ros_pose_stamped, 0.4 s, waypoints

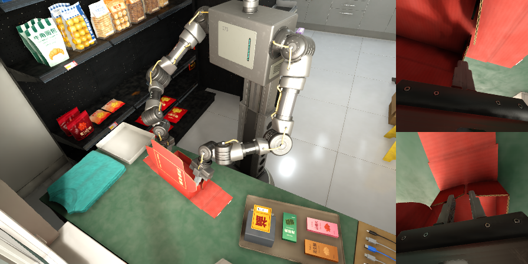R 535 -116 79, 9 4 -99, -99 -9 -9, 29. L 534 136 93, 38 -7 -92, -9 99 -12, 0. Base. Camera 931 678 1073, -45 -57 -69, -74 67 -6
right_pose: {position: {x: 0.5353, y: -0.1164, z: 0.0789}, orientation: {x: -0.738, y: 0.673, z: -0.019, w: 0.046}}
right_gripper: {position: 0.0290}
left_pose: {position: {x: 0.5339, y: 0.1360, z: 0.0935}, orientation: {x: -0.055, y: 0.979, z: -0.049, w: 0.192}}
left_gripper: {position: 0.0000}
base: {forward: 0.0000, left: 0.0000, turn_left: 0.000}

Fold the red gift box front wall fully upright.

right_pose: {position: {x: 0.5363, y: -0.1174, z: 0.0728}, orientation: {x: -0.736, y: 0.675, z: -0.018, w: 0.045}}
right_gripper: {position: 0.0300}
left_pose: {position: {x: 0.4988, y: 0.1300, z: 0.0865}, orientation: {x: -0.041, y: 0.986, z: 0.005, w: 0.159}}
base: {forward: 0.0001, left: 0.0000, turn_left: 0.000}
